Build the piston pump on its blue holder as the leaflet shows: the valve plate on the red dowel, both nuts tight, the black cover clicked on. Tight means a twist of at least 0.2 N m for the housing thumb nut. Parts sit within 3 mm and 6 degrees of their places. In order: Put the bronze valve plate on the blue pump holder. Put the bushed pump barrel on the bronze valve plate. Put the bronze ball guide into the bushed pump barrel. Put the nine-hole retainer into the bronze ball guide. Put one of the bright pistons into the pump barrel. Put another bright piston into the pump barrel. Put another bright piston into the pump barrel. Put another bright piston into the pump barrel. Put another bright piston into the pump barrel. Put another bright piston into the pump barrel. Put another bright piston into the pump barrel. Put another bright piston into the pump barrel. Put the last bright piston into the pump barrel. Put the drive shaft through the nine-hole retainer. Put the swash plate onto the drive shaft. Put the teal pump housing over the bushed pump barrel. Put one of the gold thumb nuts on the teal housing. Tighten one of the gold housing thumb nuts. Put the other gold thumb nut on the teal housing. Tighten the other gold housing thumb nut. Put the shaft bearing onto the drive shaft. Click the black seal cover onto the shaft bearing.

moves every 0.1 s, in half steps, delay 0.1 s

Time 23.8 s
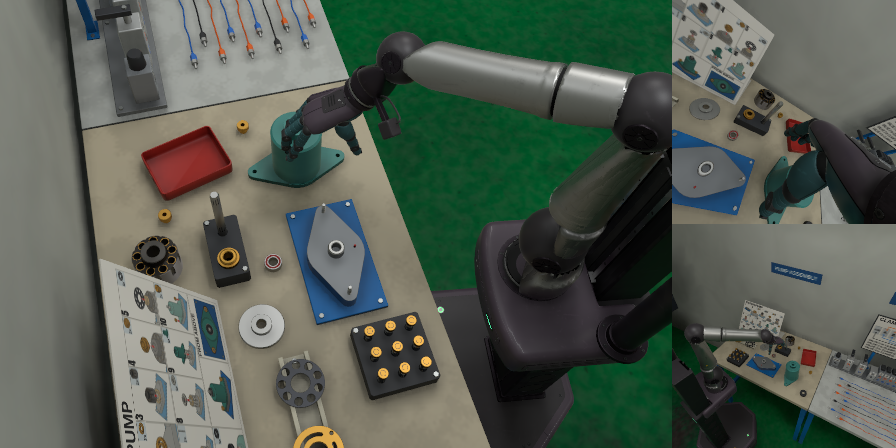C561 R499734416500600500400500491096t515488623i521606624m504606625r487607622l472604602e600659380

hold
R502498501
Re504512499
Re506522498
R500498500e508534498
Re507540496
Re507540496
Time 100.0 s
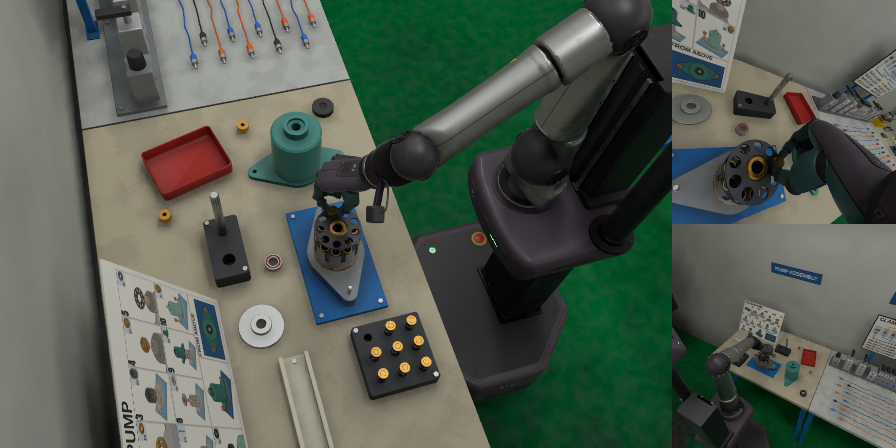C561 R504758402497600501406497534005t516533624i516561625m507545562r490543556l478542551e604669431

R500500502t501505499i501494499
R500502502t499500500i500499500
Rt500498500i500502500
Rt500496500i500504500
hold
Rt500497500m500500502r500499501l500499501
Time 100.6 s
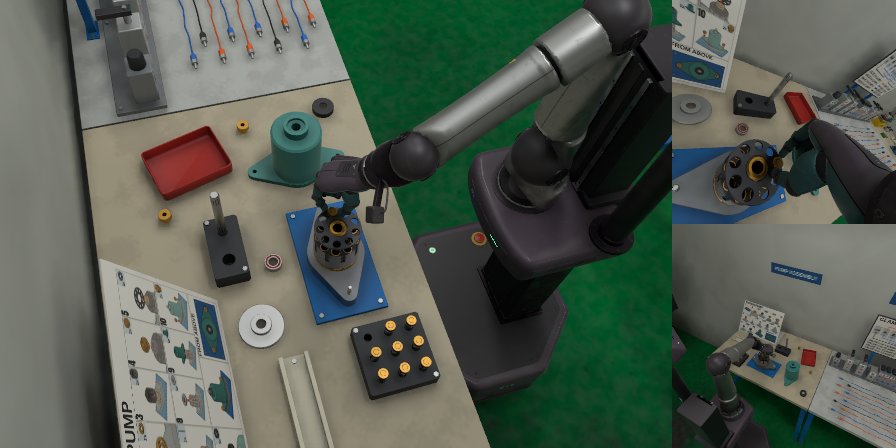C561 R504759402497600501406497534010t516530624i516564626m507545562r490543556l478542551e603669431

Ri499501500m500499506r500498504l500500503
Rt499498500i499501500m500499508r500499503l500499504
R502490502m500499507r500499507l501498506
R502476502m499500505l501498503
R507464489l500500502
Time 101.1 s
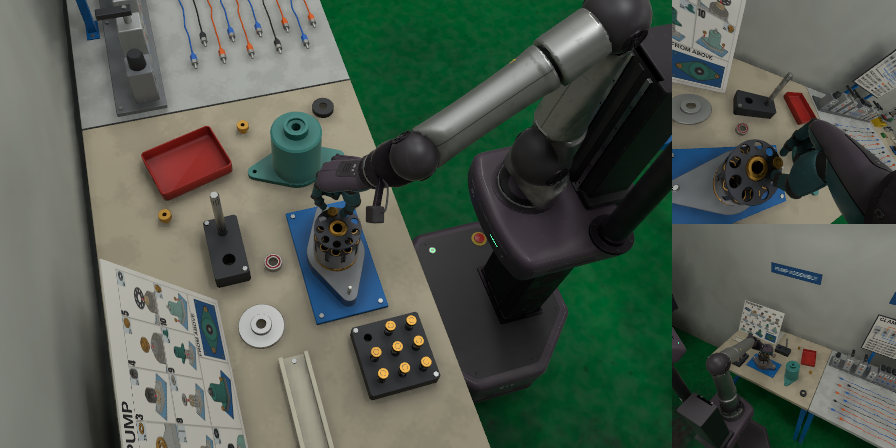C561 R504758402497600500406497534013t515527624i515567626m507543571r490541562l478540557e603669431

R519458468m500500502r500500502l500500502
R534466438500498500500m500500502
R552484411r500500501l501499502
R560506392500498498500
R565524383500496498500
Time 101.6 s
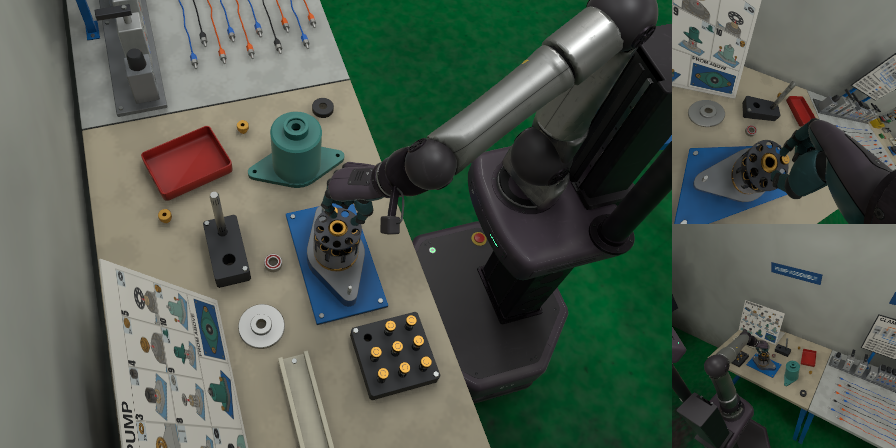C561 R510752392497600500406497533013t515527624i515567626m506543574r490540566l479539560e606669432

R565536383
R565544385498496498500
R562552388
R560560392498496496500
R553566405
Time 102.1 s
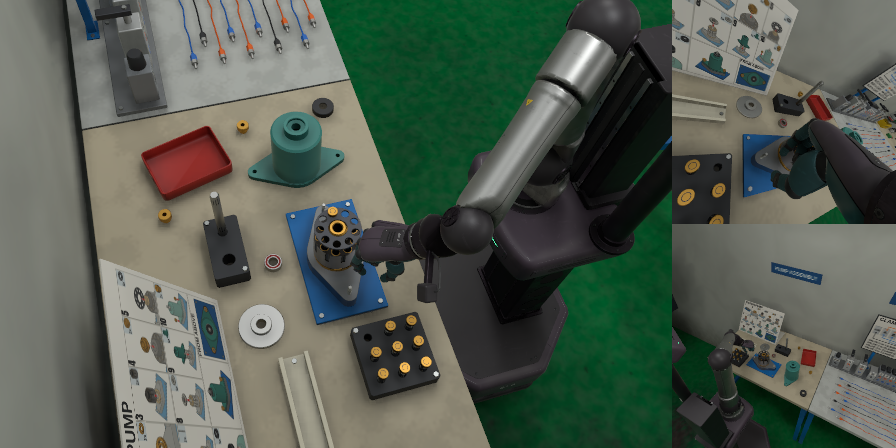C561 R522761367498600500405498531013t515527624i515567626m506543574r490540566l479539560e598669427

R545566421
R533560447
R521548470
R511532487
hold
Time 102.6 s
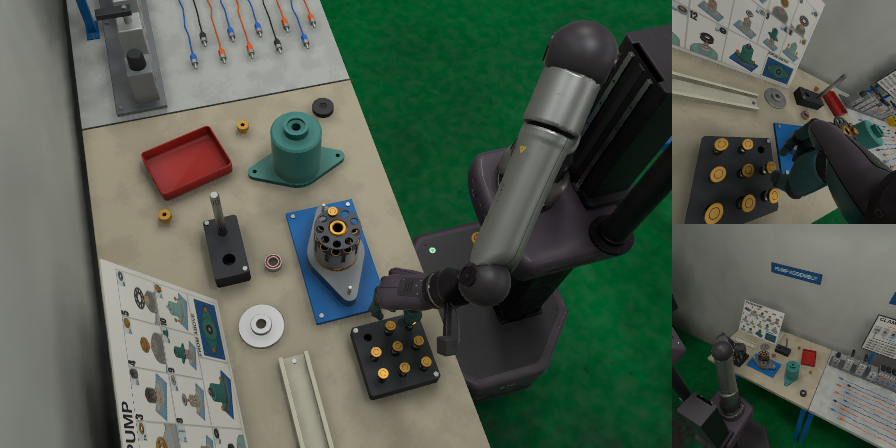C561 R530773354500600500405500530013t515527624i515567626m506543574r490540566l479539560e589672415

hold
hold
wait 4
R502508504500498500500
R502516504
R504522504
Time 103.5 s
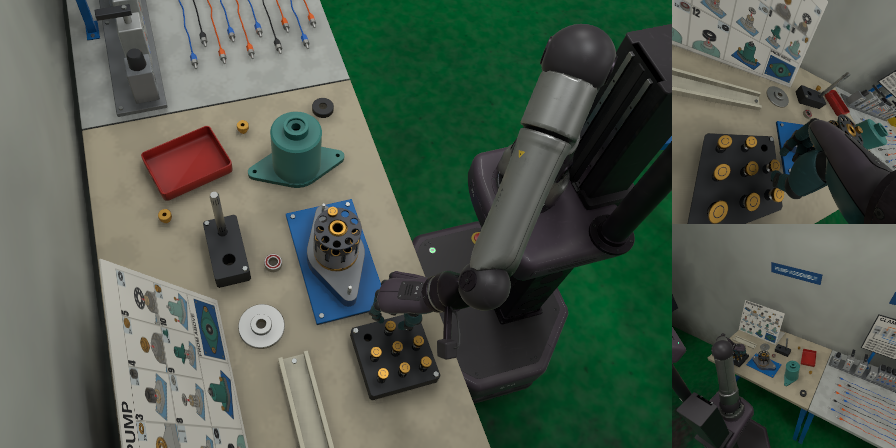C561 R530775353500600500404500529013t515527624i515567626m506543574r490540566l479539560e588672414

R502522502t500504500i500494500
R502516502
Rt500504500i501493499
Rt500504500i501493499
R500500504t499500500i500498500
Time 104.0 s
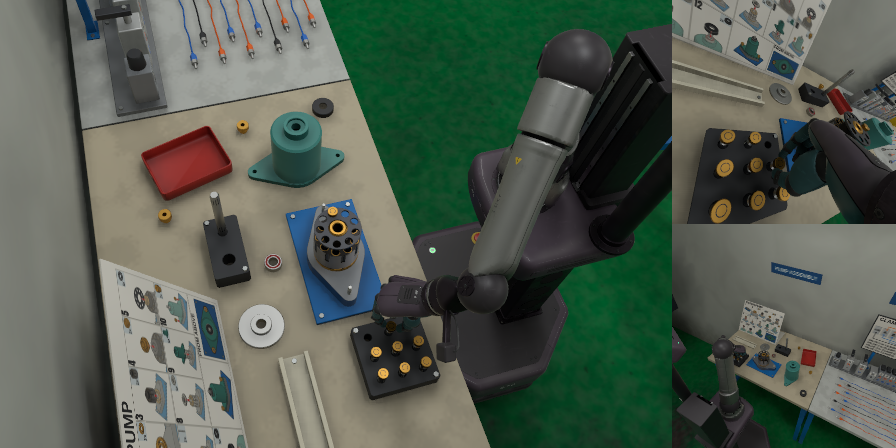C561 R530779353500600500404500529007t515530624i516561626m506543574r490540566l479539560e586673412

Rt500504498i500494498m500500499r500500499l500500499
Rt501509497i501490496m500500497r500500497l500500497
Rt501511497i502489496l501500497
Rt501511497m500500497r500500497
R502490502m500500497r500500497l501501498
R502476502m500500497l501500498
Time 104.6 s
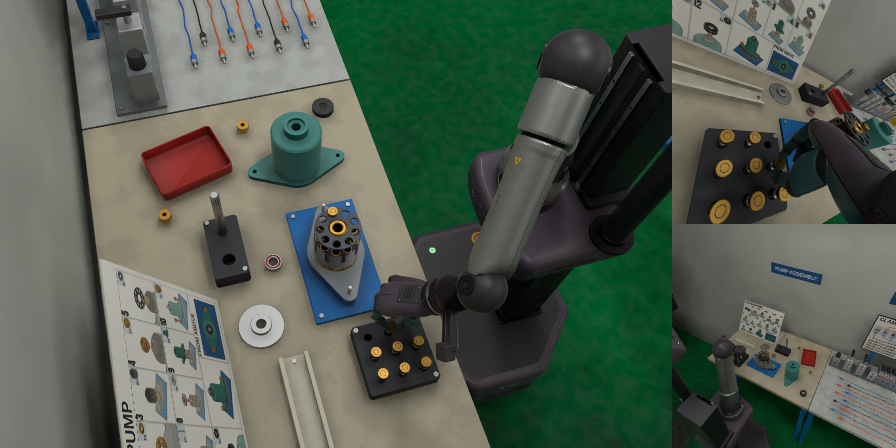C561 R530779354500600500404500529006t515531624i516559625m506543571r490540563l479539557e586673412

R502454502500500500500m500500497r500500497l500500498
R500432504m500500497l500500498
R493412515m500500497r500501497l500500498
R483398534500502500500
R471394553m500500497r500501498l500501498
